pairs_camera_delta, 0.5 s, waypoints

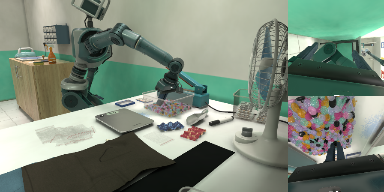R 80 31 1044, -31 80 51, -73 14 -67, 7. L -377 69 1925, 90 28 -34, -1 -76 -65, 110. Base. Camera 1103, -1 -96 -27

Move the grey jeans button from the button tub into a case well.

R: position x=-22 y=-92 z=-4 rotation rx=-11.7 ry=+5.0 rz=-14.1 grip=-7
